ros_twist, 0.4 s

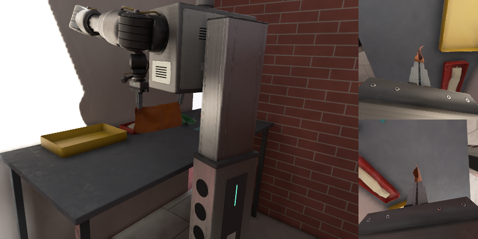R 389 -158 206, 0 14 -99, -100 -1 0, 2. L 387 84 204, 0 -3 -100, 100 0 0, 2. Base. Camera -678 624 448, 78 -57 -25, -58 -81 4

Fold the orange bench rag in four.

right_twist: {linear: {x: 0.001, y: -0.001, z: 0.002}, angular: {x: 0.00, y: 0.00, z: 0.00}}
right_gripper: {position: 0.000}
left_twist: {linear: {x: 0.000, y: 0.000, z: 0.000}, angular: {x: 0.00, y: 0.00, z: 0.00}}
left_gripper: {position: 0.000}
cmd_vel: {linear: {x: 0.000, y: 0.000}, angular: {z: -0.555}}
